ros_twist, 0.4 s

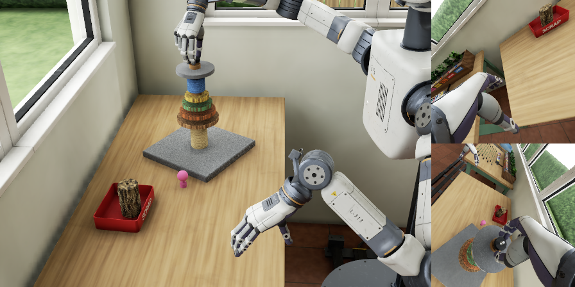R 593 -351 346, -1 0 -100, 50 87 0, 37, tips 15 21 124, 23 72 125, 6 72 125, -10 40 66, -21 39 59. L 492 320 162, 0 0 -100, -100 0 0, 96, tips 15 12 123, 21 -106 124, 4 -106 125, -13 -107 122, -28 -104 102. Base. Camera 658 1204 958, -7 -86 -51, -99 10 -3

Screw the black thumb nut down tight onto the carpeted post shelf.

right_twist: {linear: {x: 0.000, y: 0.000, z: 0.001}, angular: {x: 0.01, y: -0.02, z: 0.75}}
right_gripper: {position: 0.027}
right_thumb: {thumb_x: 0.000, thumb_y: 0.006, thumb_z: 0.000}
right_index: {index_x: 0.000, index_y: -0.007, index_z: 0.000}
right_middle: {middle_x: 0.000, middle_y: -0.007, middle_z: -0.001}
right_ring: {ring_x: 0.000, ring_y: 0.000, ring_z: 0.000}
right_little: {little_x: 0.000, little_y: 0.000, little_z: 0.000}
left_twist: {linear: {x: 0.000, y: 0.000, z: 0.000}, angular: {x: 0.00, y: 0.00, z: 0.00}}
left_gripper: {position: 0.096}
left_thumb: {thumb_x: 0.000, thumb_y: 0.000, thumb_z: 0.000}
left_index: {index_x: 0.000, index_y: 0.000, index_z: 0.000}
left_middle: {middle_x: 0.000, middle_y: 0.000, middle_z: 0.000}
left_ring: {ring_x: 0.000, ring_y: 0.000, ring_z: 0.000}
left_little: {little_x: 0.000, little_y: 0.000, little_z: 0.000}
cmd_vel: {linear: {x: 0.000, y: 0.000}, angular: {z: 0.000}}
